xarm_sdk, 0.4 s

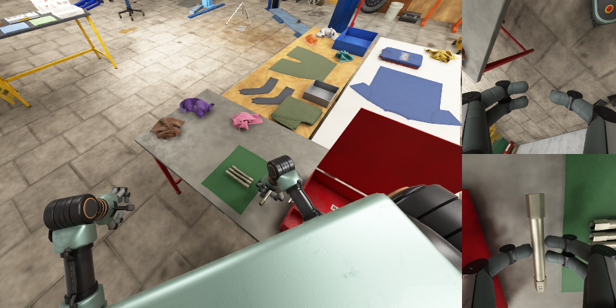R 344 -288 913, 0 0 -100, 87 50 0, 16, tips 0 -18 129, 12 15 130, -12 15 131. L 441 266 1043, 37 0 -93, -87 34 -35, 27, tips 0 23 130, 12 -22 131, -12 -22 131. Base. Head -20 54. Camera 120 -25 1648, 55 -20 -81, -34 -94 0
right.set_servo_cartesian([344.5, -288.1, 913.4, -180.0, 0.0, 119.9])
right.set_gripper_position(109)
right.move_thumb(0.0, -17.7, 129.3)
right.move_index(11.5, 15.5, 130.4)
right.move_middle(-11.5, 15.5, 130.5)
left.set_servo_cartesian([440.6, 266.1, 1042.5, -159.3, 7.2, -108.8])
left.set_gripper_position(185)
left.move_thumb(0.0, 22.8, 129.5)
left.move_index(11.5, -21.7, 130.9)
left.move_middle(-11.5, -21.7, 130.9)
base.move(0.0, 0.0, 0.0)
head.move(-20.2, 54.4)

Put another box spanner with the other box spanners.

right.set_servo_cartesian([371.5, -272.9, 918.3, -180.0, 0.0, 105.6])
right.set_gripper_position(9)
right.move_thumb(0.0, -15.2, 127.7)
right.move_index(11.5, 13.1, 129.5)
right.move_middle(-11.5, 13.0, 129.5)
left.set_gripper_position(186)
left.move_thumb(0.0, 23.0, 129.5)
left.move_index(11.5, -21.8, 130.8)
left.move_middle(-11.5, -21.8, 130.8)
base.move(-0.2, -0.1, 0.0)
head.move(-20.3, 54.4)
